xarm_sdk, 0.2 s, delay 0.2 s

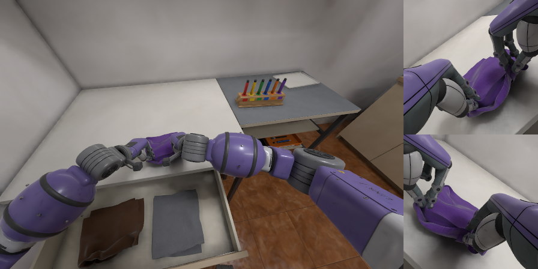R 476 105 853, 8 16 -98, 90 41 14, 0, tips 17 42 123, 21 58 126, 5 56 125, -13 50 122. L 452 212 856, 12 -11 -99, -99 4 -12, 0, tips 16 -41 124, 24 -50 126, 6 -49 125, -10 -43 56. Base. Head 0 49. Camera 158 0 1329, 66 0 -75, 0 -100 0
right.set_servo_cartesian([476.0, 105.1, 853.3, 172.1, -6.5, 115.2])
right.set_gripper_position(0)
right.move_thumb(17.4, 42.5, 123.0)
right.move_index(21.0, 57.8, 126.4)
right.move_middle(4.5, 55.6, 124.7)
right.move_ring(-12.5, 49.9, 121.9)
left.set_servo_cartesian([452.1, 211.7, 855.6, -172.9, -6.1, -93.3])
left.set_gripper_position(0)
left.move_thumb(15.6, -41.2, 123.5)
left.move_index(24.5, -50.1, 125.7)
left.move_middle(6.3, -49.5, 124.8)
left.move_ring(-10.0, -42.9, 55.6)
base.move(0.0, 0.0, 0.0)
head.move(0.1, 48.7)

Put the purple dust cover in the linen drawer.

right.set_servo_cartesian([476.4, 105.2, 864.4, 172.2, -6.5, 115.2])
right.move_thumb(22.1, 81.0, 98.1)
right.move_index(19.1, 28.4, 111.1)
right.move_middle(4.9, 42.5, 117.7)
right.move_ring(-12.5, 49.9, 121.7)
left.set_servo_cartesian([454.1, 212.5, 867.5, -172.9, -6.0, -93.3])
left.move_thumb(22.3, -83.1, 96.3)
left.move_index(16.0, -25.9, 112.6)
left.move_middle(3.5, -29.3, 110.9)
left.move_ring(-10.0, -42.4, 56.1)
